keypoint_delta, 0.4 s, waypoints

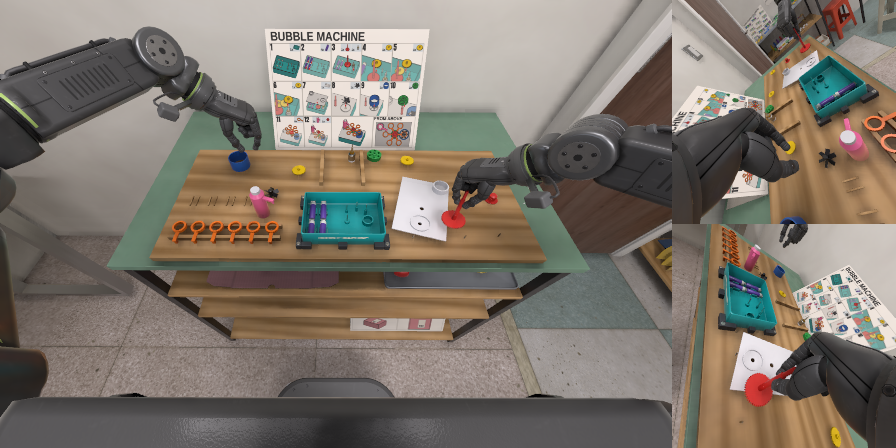R 250 398 337, 1 100 -1, -73 1 69, 0, tips 12 32 105, 13 48 106, 5 37 54, -8 33 49, -18 34 44. L -188 362 462, 0 100 0, -98 0 -22, 7, tips 12 -25 105, 13 -53 105, 5 -37 62, -8 -34 56, -18 -33 50. Base. Head 0 54. Camera 523, 0 82 58, 100 0 0

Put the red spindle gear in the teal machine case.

R387480512503499500493499501t501510497i502490497m500501499r500500499l500501499 L500500500505500501496500499t500500500i500500500m500500500r500500499l501500500 B500500501
